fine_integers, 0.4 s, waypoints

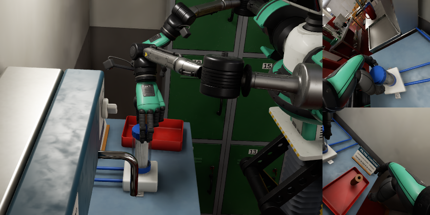R 433 -292 221, -1 0 -100, 100 9 -1, 63, tips 15 8 125, 24 85 126, 6 85 125, -10 40 66, -22 40 59. L 482 -5 173, 1 -1 -100, 12 -99 1, 66, tips 15 -6 125, 24 -87 126, 7 -87 125, -10 -40 66, -22 -39 60. Base. Camera 614 1205 885, -13 -88 -46, -99 12 5
43257,-29218,22058,-21139,-23159,38,6273,1476,761,12463,2427,8530,12582,640,8538,12546,-972,4036,6578,-2159,3963,5898,48164,-545,17272,31264,1829,203,6598,1499,-633,12451,2368,-8728,12554,650,-8734,12506,-1005,-4007,6595,-2152,-3879,5964,0,0,0

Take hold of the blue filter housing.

43239,-29160,22048,-21135,-23157,44,6291,1485,726,12463,2426,8548,12582,637,8556,12549,-972,4042,6539,-2140,3962,5874,48120,-378,17231,30070,9102,104,6625,1475,-556,12427,2362,-8727,12553,590,-8783,12502,-1010,-4018,6590,-2109,-3928,5924,6,13,0
